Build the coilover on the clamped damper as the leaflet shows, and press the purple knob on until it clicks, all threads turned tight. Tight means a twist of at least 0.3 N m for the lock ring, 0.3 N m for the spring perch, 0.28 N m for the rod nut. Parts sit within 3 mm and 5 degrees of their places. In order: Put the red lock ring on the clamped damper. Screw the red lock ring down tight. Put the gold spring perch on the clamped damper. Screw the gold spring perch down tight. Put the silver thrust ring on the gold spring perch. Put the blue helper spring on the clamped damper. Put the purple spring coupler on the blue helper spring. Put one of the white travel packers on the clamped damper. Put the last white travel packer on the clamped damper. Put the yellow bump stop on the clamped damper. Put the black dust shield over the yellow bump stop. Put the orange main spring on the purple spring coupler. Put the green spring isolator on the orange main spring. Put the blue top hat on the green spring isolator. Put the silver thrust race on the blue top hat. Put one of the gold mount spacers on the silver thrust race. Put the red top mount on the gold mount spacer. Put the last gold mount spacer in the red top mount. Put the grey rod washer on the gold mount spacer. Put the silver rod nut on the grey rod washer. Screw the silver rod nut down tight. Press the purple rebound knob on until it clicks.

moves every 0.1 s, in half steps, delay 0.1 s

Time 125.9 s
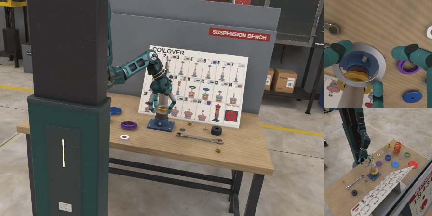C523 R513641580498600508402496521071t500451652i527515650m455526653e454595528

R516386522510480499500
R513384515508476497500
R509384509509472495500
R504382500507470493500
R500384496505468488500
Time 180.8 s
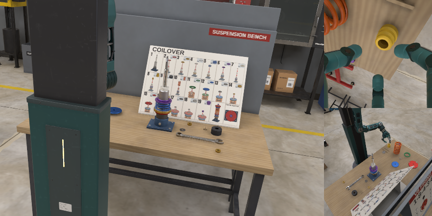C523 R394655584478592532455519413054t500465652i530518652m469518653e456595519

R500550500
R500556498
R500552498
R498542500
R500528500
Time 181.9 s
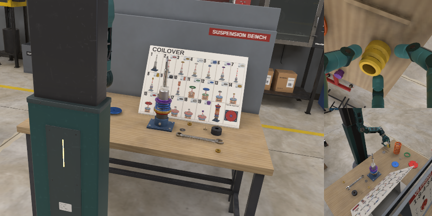C523 R394671584478592532455519413054t500465652i530518652m469518653e452595521

Rt500512500i490494500m511494500
Rt500502499i498499499m503498499
Rt500503498i496498498m506497497
Rt500507497i493496496m510494495
Rt500509497i491495496
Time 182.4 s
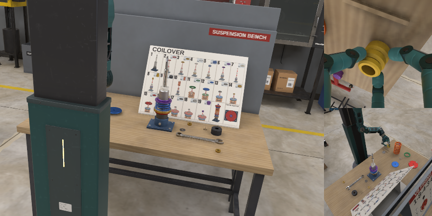C523 R394672583479592532455519413037t500472652i522512651m476514652e452595521

Rt500509497i493496497m510494496
Rt500509497
hold
hold
R500492500
R502482502
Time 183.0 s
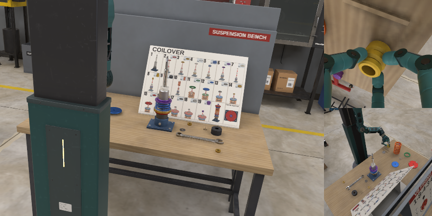C523 R394671583479592532455519413030t500474652i514508648m477513652e452595521

R506464505
R513444511500502500500
R532430521498504500500
R549420533498506500500
R563418540500510500500
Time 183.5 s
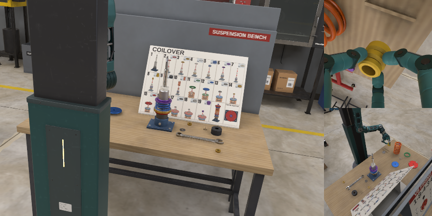C523 R399658587479593531453518413030t500474652i514508648m477513652e456595518

R570418547502512500500
R571424555504516498500
R568430565504522498500
R568434570502528498500
R569436575502532496500
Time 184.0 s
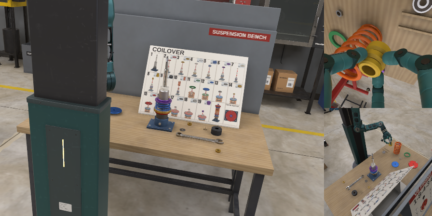C523 R418637601484592535441520422030t500474652i514508648m477513652e456594514

R574438573502534496500
R580440566502534498500
R587438556500532498500
R590436548500532498500
R595436541500530498500
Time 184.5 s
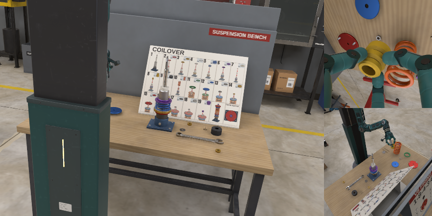C523 R439621618496592539421521442030t500474652i514508648m477513652e448595526

R597438533500530500500
R600438523500530500500i499498499
R601436515500528500500
R602436507500526498500
R602436499500526498500
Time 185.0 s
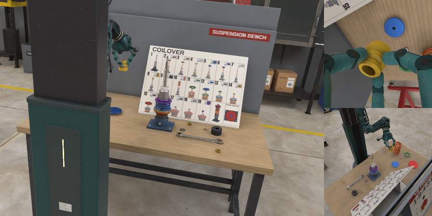C523 R466604625505592539408520465030t500474652i514508648m477513652e448593541

R603438491500526500500i499498500m509493497
R602438485500524500500
R601438475500524500500
R599438467500524500500i499498499m509493496
R596440459500522500500i499498499m509493496
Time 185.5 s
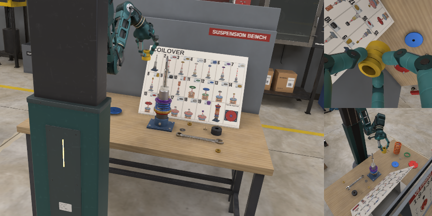C523 R494587621513592537403519486029t500474652i514508648m477513652e457588555

R593442454500522498500i499498499m509493496
R578452457500518498500i499498499m509493496
R562466461500514500500i499498499m509493496
R541482474500510500500i499498499m509493496
R519496486500506498500i499498499m509493496
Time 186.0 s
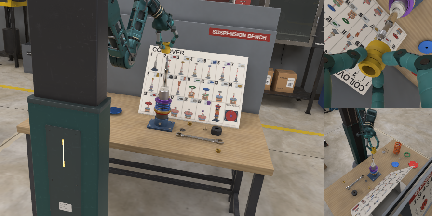C523 R515575610519592534402519502029t500474652i513508648m477513652e470583562

R506500497i499498499m509493496
R500500500i499498499m509493496
Ri499498499m509493496
Ri499498499m509493496
R500502500i499498499m509493496
R500508498i499498499m509493496
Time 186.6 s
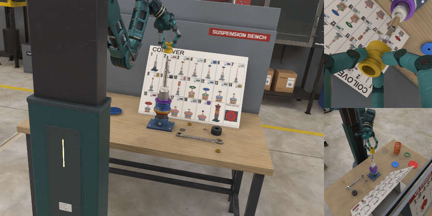C523 R516575609520592534402520504029t500474652i513508648m477513652e471582561

R498518498i499498499m509493496
R498538498498500502500i499498499m509492496
R498556498i499497499m509492496
R500568498i499497499m509492496
R500572500i499497499m508492496
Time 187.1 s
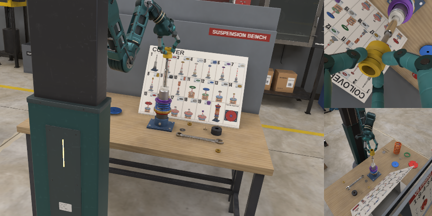C523 R516583609519592533402519504029t500474652i513508648m477513652e468586556

R500572500i499497499m508492496
R498572500i499497499m508492496
R500576500i499497499m508492496
R500584500i499497499m508492496
R500580498i499497499m508492496
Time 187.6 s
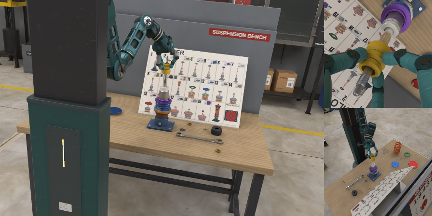C523 R516602609519592533402519504029t500474652i513508648m477513652e461591544

R500568500i499497499m508492496
R500544500i499497499m508492496
R498524500i499497499m508492496
R500508500i499497499m508492496
Ri499497499m508492496
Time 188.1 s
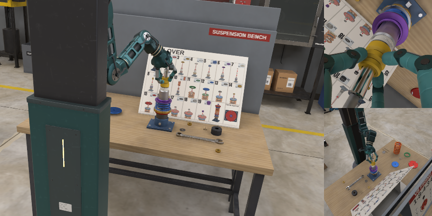C523 R516617609519592533402519504029t500474652i513508648m477513652e458593537

Ri499497499m508492496
R500500500i499497499m508492496
Rt500506498i500498499m506494497
Rt500502500i500499500m502498500
Rt500499500i501500500m499500500
Rt500499500i501501500m499501500
Rt500498499i502501500m498501499
Rt500498500i503502501m498501500
Rt500494500i508505502m495503500
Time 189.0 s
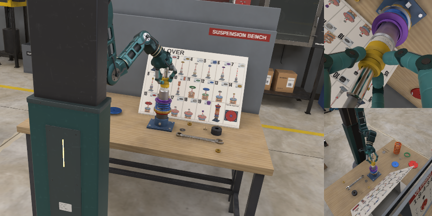C523 R516618609519592533402519504033t500471652i515509648m475514652e458593537

Rt500491500i513508503m493504500
Rt500493500i513508503
Ri510506502
Ri506504501
Ri504502501
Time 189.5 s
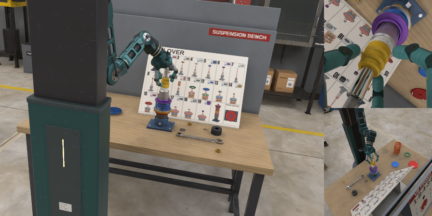C523 R516618609519592533402519504056t500463652i529517651m468518652e458593537

hold
hold
R495494491
R488488479
R479476464
R474468451500502500500t500497500i503502500m497502500
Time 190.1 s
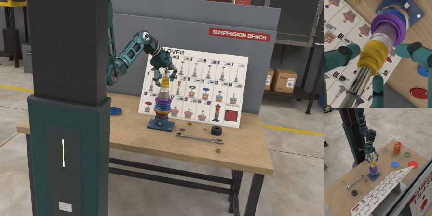C523 R515617607519592533402519504058t500463652i532518652m468519652e457594536

R487466445498504500500t500493500i506504500m494504500
R507470444496506502500
R543482452496508504500
R572494462494512503500
R590512478492514503500
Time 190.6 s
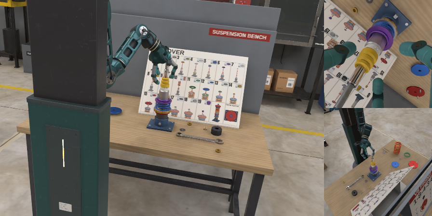C523 R515609593520593531402519508071t500456652i537522652m462522652e455594531

R599526493492516503500
R604538506494516503500
R606542510494516503500
R606544506494516503500
R604544500494516503500
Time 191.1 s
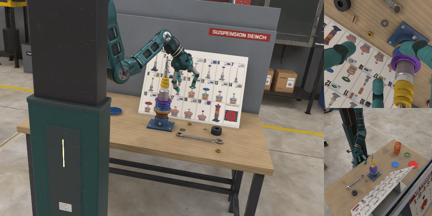C523 R541616591519596522403515520072t500456652i538522652m462522652e469591541

R599542491495516506500
R590536486495514506500
R568526486498510502500
R543518490498506500500
R520508496498504500500
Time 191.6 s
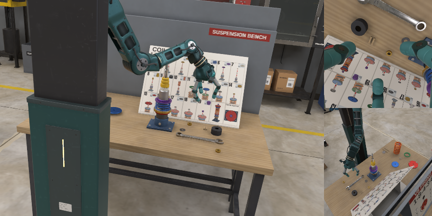C523 R566626588516597516406511531072t500456652i538522652m462522652e486582548

hold
hold
hold
B501500499
B509500494
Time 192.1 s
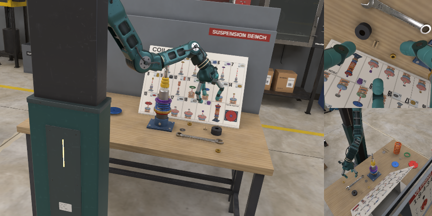C523 R568627588517598514406511533072t500456652i538522652m462522652e488581548

B524500485
B540499476
R503506510 B549499470
B550499470
R502504502 B543499473
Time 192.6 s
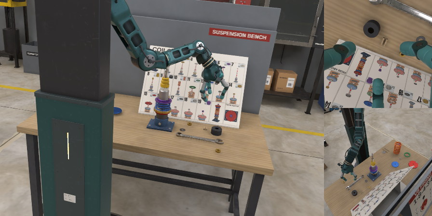C523 R576627594518597514408511539072t500456652i538522652m462522652e494581560

B530499480
R497494490 B513500492
hold
R495494493
hold
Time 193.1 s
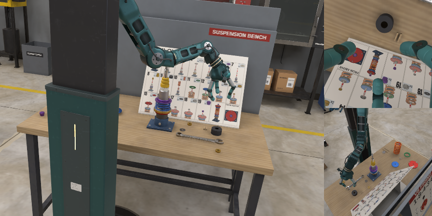C523 R585628600518598512411511544072t500456652i538522652m462522652e500581570

hold
hold
hold
hold
hold
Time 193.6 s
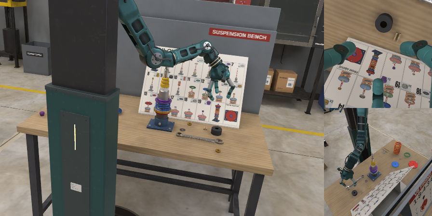C523 R584628600518598512411511544072t500456652i538522652m462522652e500581570

R498502500
R500514502e500514500
R500530502e500530500
R500544500e500540500
R500552500e500542500
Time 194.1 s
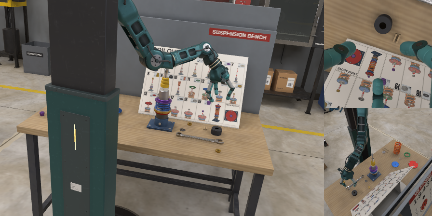C523 R584631600518598512411511544072t500456652i538522652m462522652e500584570

R500548498e500542500
R500544500e500542500
R500540500e500542500
R500540500e500542500
R500542500e500542500
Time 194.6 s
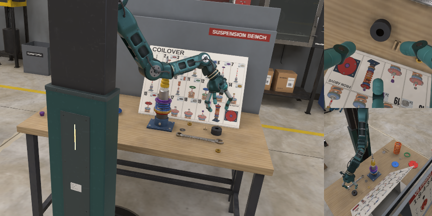C523 R584642600518598512411511544072t500456652i538522652m462522652e500595570

R500542500e500542500
R500540500e500542500
R500540500e500542500
R500534500e500542500
R500522500e500534500
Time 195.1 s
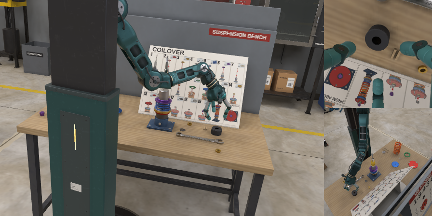C523 R584655600518598512411511544072t500456652i538522652m462522652e500607570

hold
hold
hold
hold
R500514500
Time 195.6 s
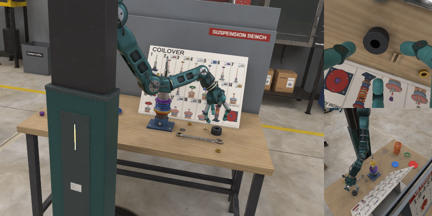C523 R584657600518598512411511544072t500456652i538522652m462522652e500611570

R500530498
R500546498
R502556498
R502558498
R500550498
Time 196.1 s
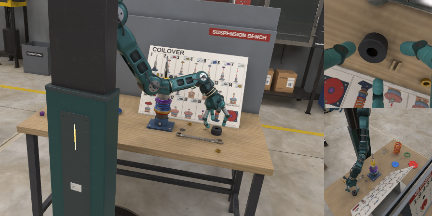C523 R584666599518598512411511544072t500456652i538522652m462522652e500611570

R500536500
R500522500
R500508500
hold
hold
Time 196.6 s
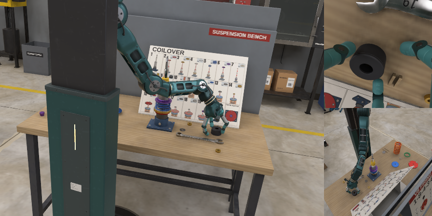C523 R585674599518598512411511544072t500456652i538522652m462522652e500611570

R500502500t500505500i496497500m505497500
R500504500t500511500i491495500m509495500
Rt500512500i490494500m510494500
Rt500501500i499499500m501499500
Rt500502499i498499499m505497499
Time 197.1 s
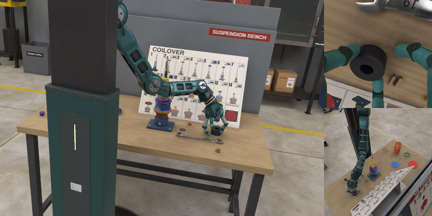C523 R585675599518597512411511544058t500463653i530517652m466520653e500611570

Rt500505498i495497498m510494497
Rt500508497i492495497m511494496
Rt500511498i491495498m513493497
hold
hold
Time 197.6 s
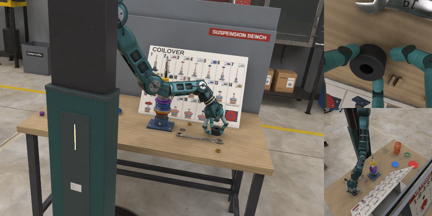C523 R585675599518598512411511544051t500462652i523513650m468519652e500611570

R500492500
R500480502
R503460508
R509442515500498500500
R521426532500496498500
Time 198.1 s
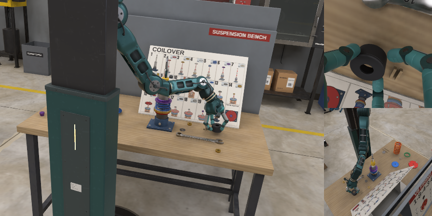C523 R585669600518597512411511544050t500463653i521512649m467519653e500611570

R531416551500492498500
R536410566500490498500
R535410574502490498500
R531408575502490498500
R527404575502488498500
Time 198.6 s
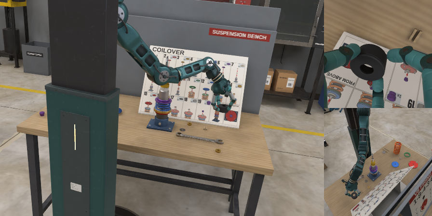C523 R593646616519597515408513537050t500463653i521512649m467519653e509602578

R521400574502488498500
R516400572500488498500
R512398569500488498500
R506396569502488498500
R500394566502488496500
